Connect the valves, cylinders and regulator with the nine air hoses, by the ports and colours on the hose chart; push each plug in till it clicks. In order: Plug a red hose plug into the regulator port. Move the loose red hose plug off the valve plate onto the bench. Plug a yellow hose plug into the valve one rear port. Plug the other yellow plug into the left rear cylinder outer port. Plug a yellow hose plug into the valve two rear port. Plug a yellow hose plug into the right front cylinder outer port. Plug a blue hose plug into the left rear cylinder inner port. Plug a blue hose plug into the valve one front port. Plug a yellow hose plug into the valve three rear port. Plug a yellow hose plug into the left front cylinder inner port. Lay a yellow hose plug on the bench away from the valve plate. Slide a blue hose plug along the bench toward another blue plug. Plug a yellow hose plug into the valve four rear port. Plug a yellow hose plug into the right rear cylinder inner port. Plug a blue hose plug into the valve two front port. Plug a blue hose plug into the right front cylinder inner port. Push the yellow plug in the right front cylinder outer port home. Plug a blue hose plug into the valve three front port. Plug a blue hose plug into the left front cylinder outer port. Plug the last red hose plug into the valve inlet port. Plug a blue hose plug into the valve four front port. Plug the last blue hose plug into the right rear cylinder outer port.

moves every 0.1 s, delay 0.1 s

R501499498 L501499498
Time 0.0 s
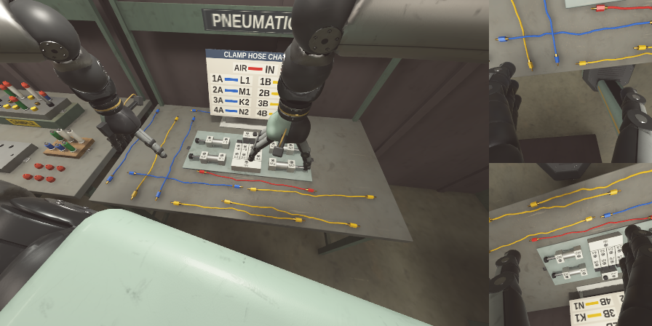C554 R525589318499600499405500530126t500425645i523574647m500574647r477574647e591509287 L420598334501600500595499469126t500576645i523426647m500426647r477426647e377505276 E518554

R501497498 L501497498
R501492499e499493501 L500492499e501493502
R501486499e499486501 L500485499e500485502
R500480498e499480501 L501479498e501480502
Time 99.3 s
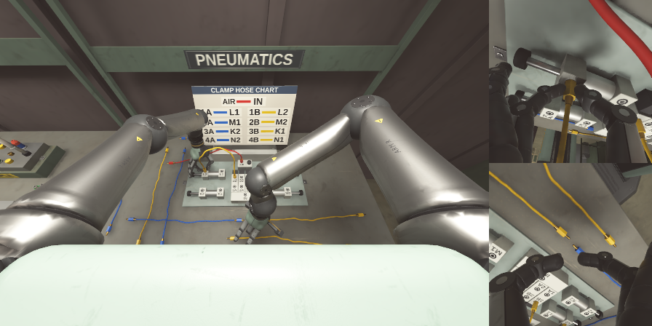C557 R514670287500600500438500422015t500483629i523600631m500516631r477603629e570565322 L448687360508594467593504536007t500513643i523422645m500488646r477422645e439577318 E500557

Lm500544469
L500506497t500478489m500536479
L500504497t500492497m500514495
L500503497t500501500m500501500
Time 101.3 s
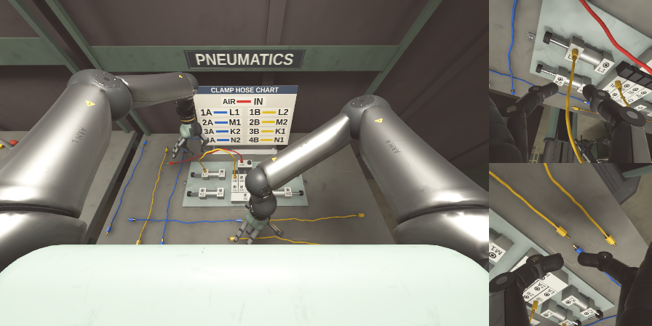C557 R514670286500600500438500422015t500483629i523600631m500516631r477603629e570565321 L446653366508594468593504536030t500525645i523398629m500477646r477398629e429551321 E500557

L500500497
hold
hold
hold
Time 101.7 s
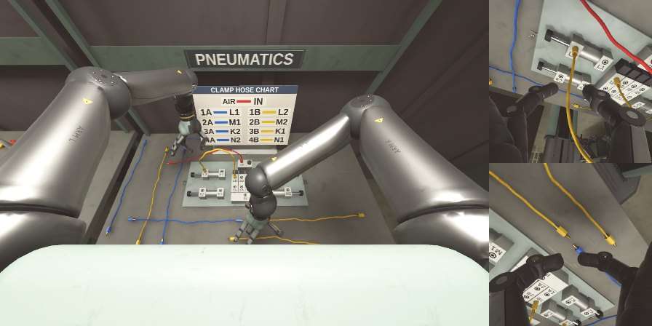C557 R514669286500600500438500422015t500483629i523600631m500516631r477603629e570565321 L445651366508594468593504535030t500525645i523398629m500477646r477398629e429551321 E500557

L501499497
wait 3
Lt500502501m500498501
Lt500515504m500485504
Lt500530505m500467504
Lt500542501m500457500
Lt500539496m500464496
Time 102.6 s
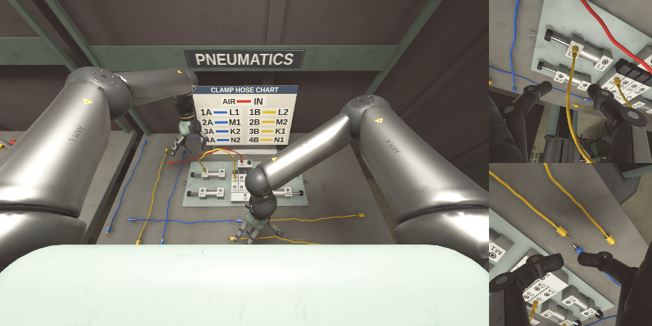C557 R514669286500600500438500422015t500483629i523600631m500516631r477603629e570565321 L446651366508594467593504535056t500536649i523398629m500462650r477398629e429551321 E500557

Lt500526495
Lt500514496
hold
hold
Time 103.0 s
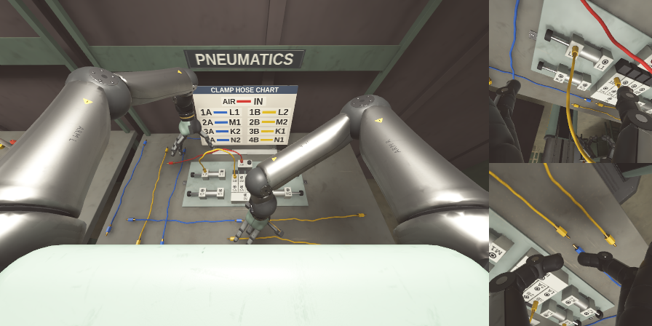C557 R514669286500600500438500422015t500483629i523600631m500516631r477603629e570565321 L446651366508594467593504535126t500573646i523398629m500428647r477398629e429551321 E500557

Rt500498503m500502502 Lm500499500
Rt500486512m500514511
Rt500468518m500535517
Rt500453514m500547513
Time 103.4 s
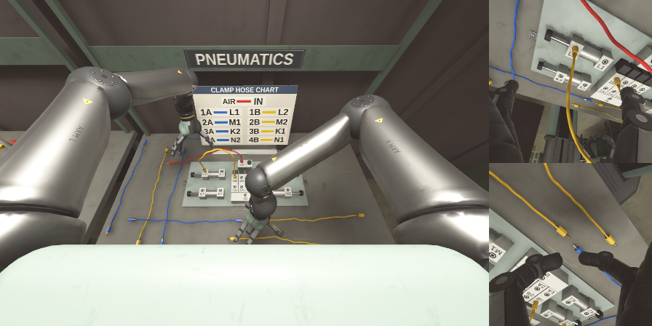C557 R514669286500600500438500422022t500480633i523600631m500519635r477603629e570565321 L446651366508594467593504535126t500575645i523398629m500426646r477398629e429551321 E500557

Rt500457506m500542504
Rm500527499
Rt500483497m500512498
hold
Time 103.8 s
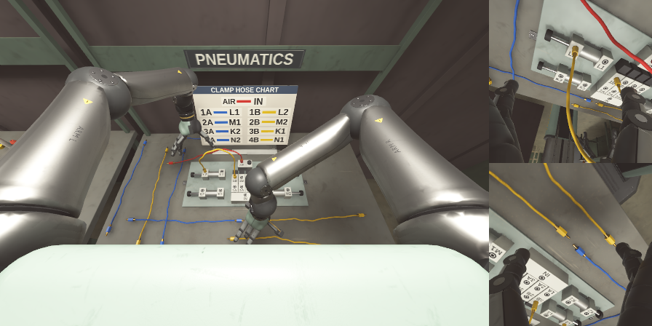C557 R514669286500600500438500422119t500433647i523600631m500570647r477603629e570565321 L446651366508594467593504535126t500576645i523398629m500426646r477398629e429551321 E500557

hold
R505496498500512506500t500499499i500502498m500499500 L477497495500491500500t500499500m500502500
R509492496500523512500t500504500m500496500 L454495491501482501500t500495500m500505500
R512490495499528515500t500507500m500493500 L445493485501477501500t500492500m500508500
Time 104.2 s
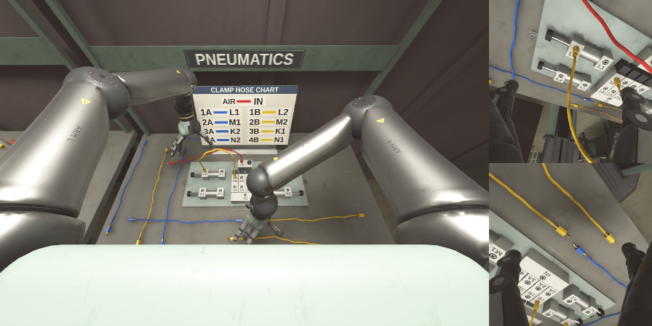C557 R515669286496600500432498426126t500426645i523600632m500573647r477603629e574565321 L442651365510594468592504540126t500576645i523398629m500427647r477398629e425551320 E500557

R511490494498528515500t500510500i500503497m500491500 L455492478500477501500t500490500m500509500
R511490495496527515500t500510500m500490500 L483493467500480503500t500490500m500510500
R511490496495526515500t500509500m500489500e563503463 L512493458501484505500t500491500m500510500
R512490496494526515500t500507499m500489499 L528493454502487505500t500493500m500511500e465490477
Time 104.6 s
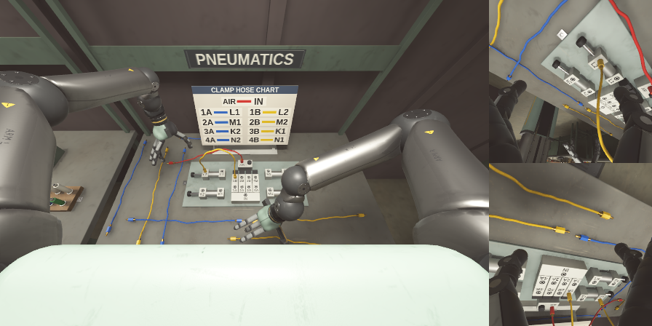C557 R519665285476597502411479461109t500436646i523599632m500563647r477603629e602568311 L425649356517595473573506568110t500565645i523398629m500438647r477398629e400548310 E500557

R512491495493525516500t500506499m500489499 L534493455502489505500t500494499m500511500e479492484
R511491496491525517500t500506500m500489500 L536494453501490505500t500494499m500512500e486497489
R511491496489524516500t500507500m500489501 L534495454501490505500t500493499m500512496e491501493
R510490496487524517500t500508500m500489501 L534496454501489504500t500492500m500512491e495503496
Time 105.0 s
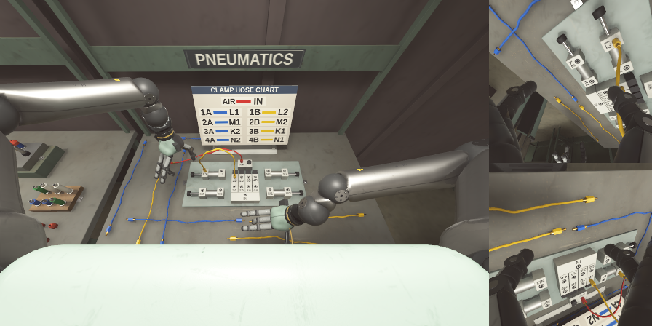C557 R523660284456590505410456500088t500443645i523599632m500549646r477603629e626569291 L438646338514597478559510580088t500557645i523398629m500451647r477398629e386545301 E500557

R509490496487524517500t500509500m500489500 L533500456501489504500t500492500m500511487e501504502
R510491497486523516500t500509500m500489500 L531509457501489504500t500491498m500510488
R510491496484522517500t500509500m500488500 L531519458502488504500t500491495m500509492
R510491496483520517500t500509500m500488500 L529528461502489504500t500490492m500510497
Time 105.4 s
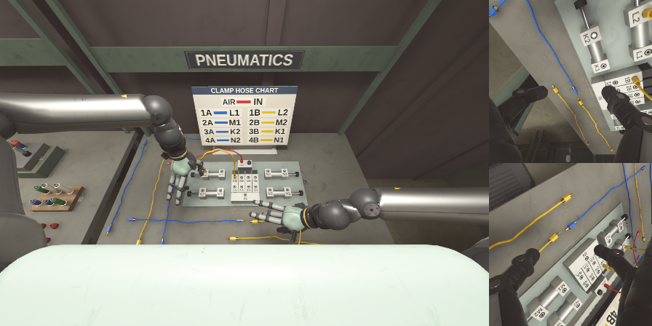C557 R527657283438578508430441541067t500452645i523599632m500536647r477603629e640567269 L453647319510598482545512589064t500549645i523398629m500467634r477398629e386548301 E500557

R510491496483519517500t500508500m500494500 L527532464502489504500t500490489m500510499
R510491496481519517500t500509500m500495500 L526534464502489503500t500490488m500511500
R510491496480518518500t500510500m500496500 L526534464502489503500t500491491m500505499
R509491496479516518500t500511500 L526534464502489503500t500492496m500505500
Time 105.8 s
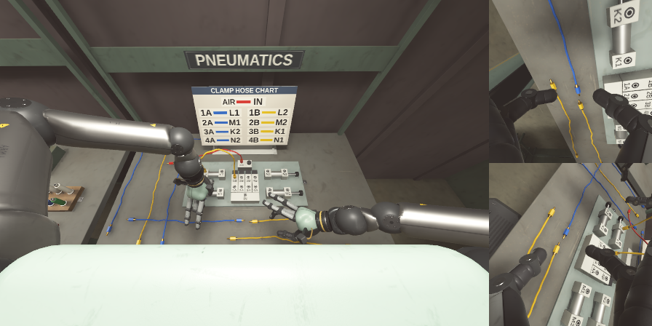C557 R531653282423563510463443574048t500461645i523599632m500526647r477603629e645563254 L465661303507599485528512595039t500535634i523398629m500478631r477398629e395559307 E500557

R508492496479514516500m500498499 L526534465503489503500t500493499m500504500e537532513
R506495497486509511500t500508498i500503498m500487496r500498502 L526535464503489503500t500494500e541535510
Rt500502500i500504497m500499500r500500499 L526534464503490503500t500493500
R499499499t500504500m500502501r500500499 L526534464503489503500
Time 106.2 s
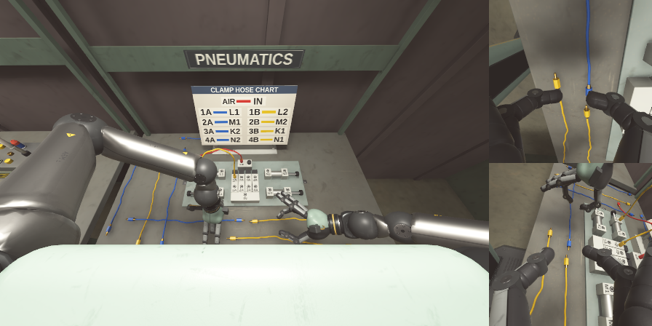C557 R535649281413548511490462592032t500471645i523599632m500521646r477602629e647560247 L477675288503599489511511599025t500527629i523398629m500484631r477398629e410573313 E500557

Rr500501499 L525532467503489502500t500495500
L515520478502494501500t500496500
Ri500502498 L505507491501498500500t500496500
Lt500500499m500502499
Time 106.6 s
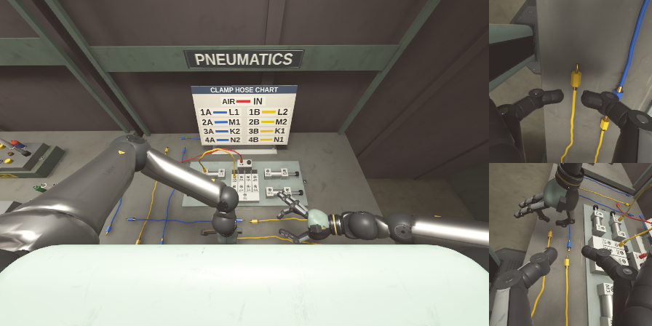C557 R535649281413547511491462592030t500474645i523601631m500522647r477603629e646560247 L487688275500600492496508600019t500521629i523398629m500485631r477398629e426589312 E500557

Lt500497498i500503502m500507497r500501501
Lt500498500i500500499m500499500r500499500
Li500499499m500498501
R499499499 L499500499
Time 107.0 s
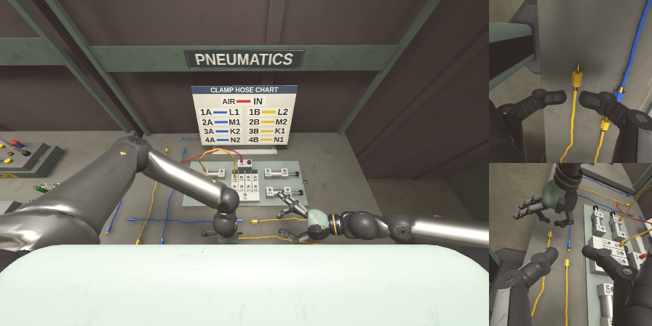C557 R535649281413547511491462592030t500475645i523601631m500522647r477603629e647560247 L487689275501600492496508600013t500519628i523400631m500488629r477397629e426589311 E500557

R498499499 L498500501r500501501
hold
hold
hold
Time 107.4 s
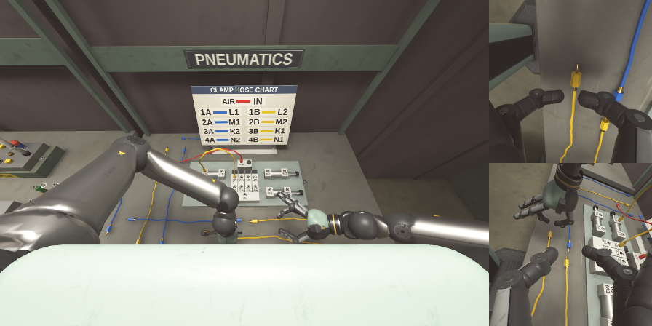C557 R534648281413547511491461592030t500475645i523601631m500522647r477603629e646560248 L487689275501600492496508600015t500518629i523397629m500485631r477397629e426589312 E500557

hold
L493517500
L488533502500499500500
L489531501
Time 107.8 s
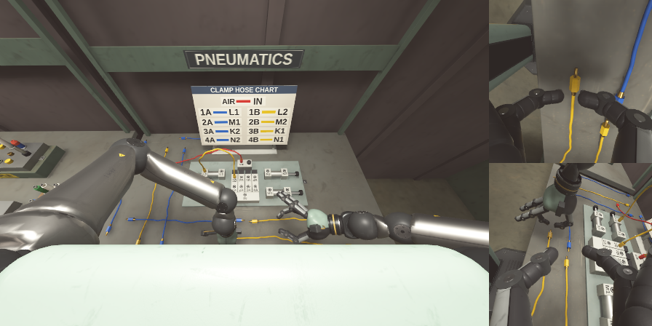C557 R534649281413547511491461592030t500475645i523601631m500522647r477603629e646560248 L485694276500600492496508600015t500518629i523397629m500485631r477397629e424590311 E500557

L495519500
L498514500
L499512499
L499507499
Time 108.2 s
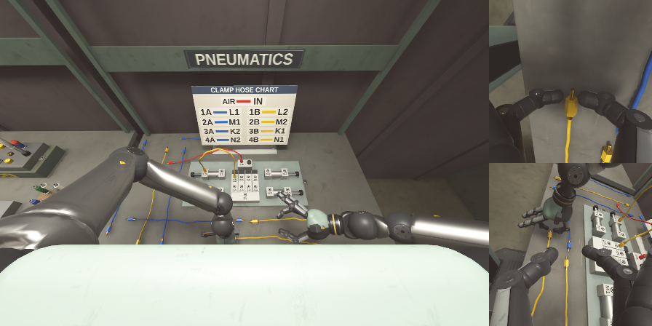C557 R535648281413547511491461592030t500475645i523601631m500522647r477603629e647560248 L483703276501600493495508600015t500518629i523397629m500485631r477397629e422595307 E500557

hold
hold
hold
Lt500498500m500502500
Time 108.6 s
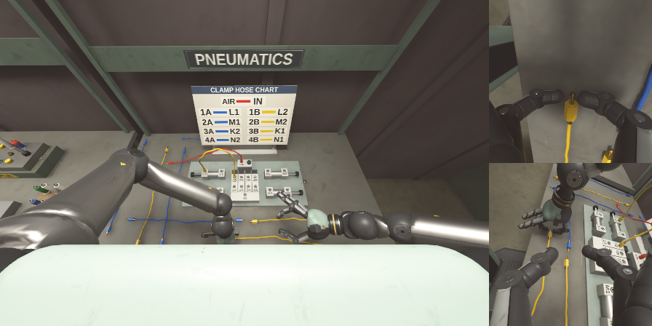C557 R535648281413547511491461592030t500475645i523601631m500522647r477603629e646560248 L483704276501600493495507600015t500518629i523397629m500485631r477397629e422596307 E500557

Lt500495500m500505500
Lt500495500
Lt500495500m500505500
Lt500496500m500505500
